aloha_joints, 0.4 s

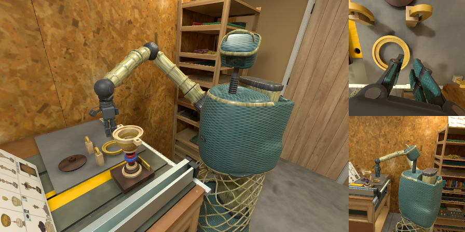R joints 139 30 46 106 -52 -69 43, 697 -117 972, 0 0 -100, 16 -99 0, 26. Torso joints 474. Base. Camera 658 668 1401, -34 -84 -41, -93 36 4
[2.425, 0.524, 0.802, 1.849, -0.905, -1.207, 0.747, 0.23, 0.474, 0.000, 0.000, 0.000]

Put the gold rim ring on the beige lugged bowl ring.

[2.412, 0.528, 0.805, 1.855, -0.919, -1.201, 0.765, 0.23, 0.474, 0.000, 0.000, 0.000]
